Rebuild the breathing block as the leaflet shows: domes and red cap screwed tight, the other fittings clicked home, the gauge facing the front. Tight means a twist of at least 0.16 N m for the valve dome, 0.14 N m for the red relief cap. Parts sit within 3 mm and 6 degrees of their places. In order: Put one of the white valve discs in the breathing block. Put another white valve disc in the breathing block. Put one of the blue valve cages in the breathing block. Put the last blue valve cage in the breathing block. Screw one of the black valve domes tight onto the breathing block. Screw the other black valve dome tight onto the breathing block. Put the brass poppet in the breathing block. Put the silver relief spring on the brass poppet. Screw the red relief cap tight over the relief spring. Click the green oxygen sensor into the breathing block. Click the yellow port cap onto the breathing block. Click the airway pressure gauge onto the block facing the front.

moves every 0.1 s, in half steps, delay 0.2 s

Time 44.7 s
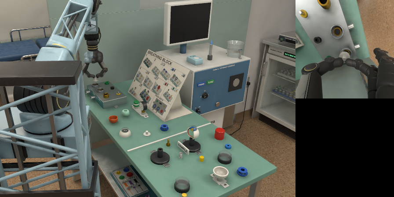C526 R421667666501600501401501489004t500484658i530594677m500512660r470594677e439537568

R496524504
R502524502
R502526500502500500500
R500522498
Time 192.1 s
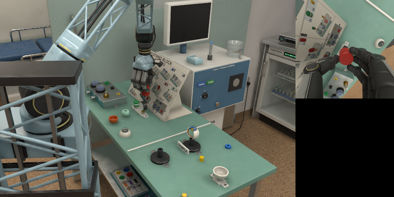C526 R497650598501600501448501414037t500473675i530521676m500533678r470519676e494506509

R380512569500464500500
R380514571502470500500
R386516568502476500500
R396518560502480500500
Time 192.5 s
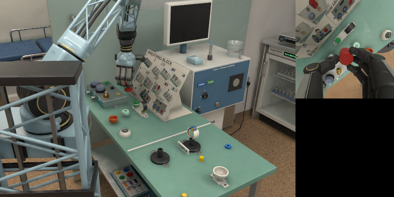C526 R473651612501600501473501404037t500472675i530521677m500533679r470518676e489510522

R411520551500484500500
R427518542500488502500
R448514531502490502500e486526535
R465510520e491518522
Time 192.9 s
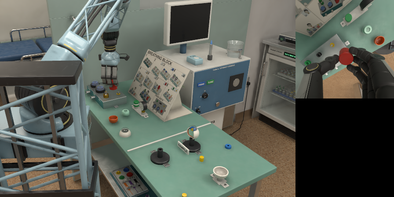C526 R451654624501600501488501401037t500472675i530520677m500533679r470518676e482516535

R479504511502496500500e493510512
R490502505e496504508
R496500502e500502504
hold
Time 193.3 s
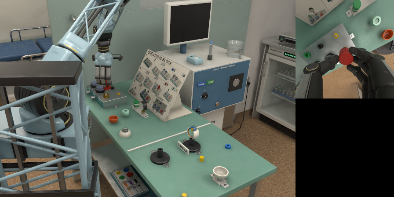C526 R443657629500600502493502400037t500472675i530520677m500533679r470518676e479520541

hold
hold
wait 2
R498506500496500500500
R496512500492500500500
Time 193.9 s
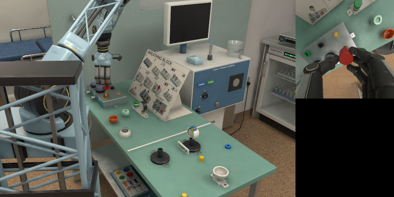C526 R442657629500600502493502400037t500472675i530520677m500533679r470518676e479520541

R494518502490500499500
R494522502492500500500
R496526500494500500500i500497498
R498528500
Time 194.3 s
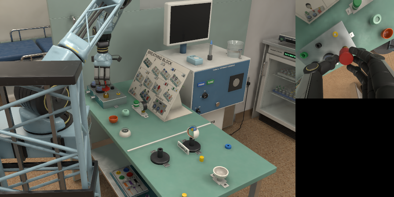C526 R442659629500600497493497400037t500472675i530520677m500533679r470518676e479523543

R500528500
R500528500
R500522500
R500518500
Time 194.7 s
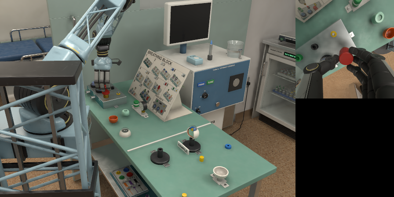C526 R441665629500600495493495400037t500472675i530520676m500533679r470518676e478527547

R500512500
R502508500
R502504500
R500502500
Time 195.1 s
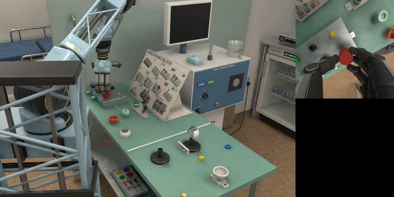C526 R441668630500600495493495400037t500472675i530520676m500533679r470518676e478529548

hold
Rt500513497i500497500m500478494r500499500
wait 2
R500504500500540500500
R502504500500580500500
R502504500500602500500
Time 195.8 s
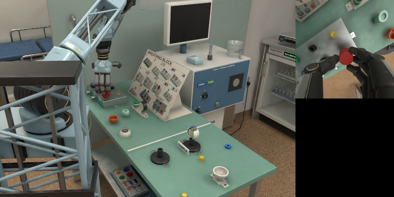C526 R441669629500600495493495400037t500472675i530520676m500533679r470517676e478529548

R502504498500604502500
R502504496500604502500
R502504496500604502500
R500504496500604500500
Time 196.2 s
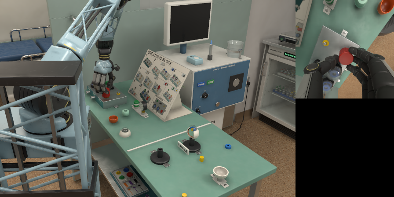C526 R442669630497600496438495422037t500472676i530519676m500532679r470517676e473525548

R498504494500604500500
R498504494500604502500
R496504494500604502500
R496504494500604502500
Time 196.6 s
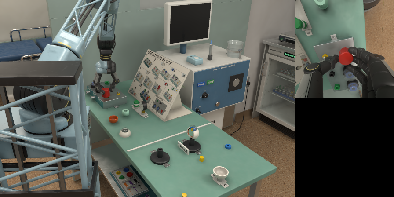C526 R443669629495600500402495482037t500471676i530519676m500532679r470517676e465519548

R494504494500604502500
R492504494500604502500
R492504494500604502500
R490504495500604502500
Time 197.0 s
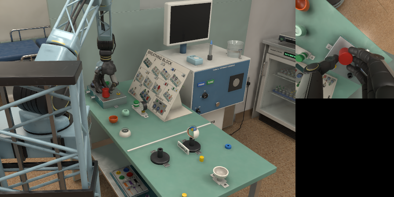C526 R443669629495600504414494551037t500471676i530518676m500531679r470517676e454514548

R488504495502604502500
R488504497502604502500
R488504499502604500500
R486504501500604500500
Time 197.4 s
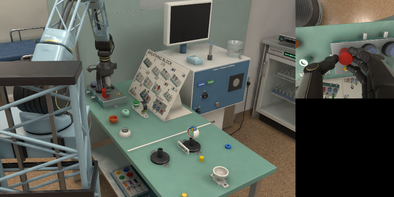C526 R443669628498600506469493595037t500471676i530519676m500532679r470517676e442511549

R486504501500604500500
R486504503502604502500
R488504505502604500500i500500499
R488504505502604500500
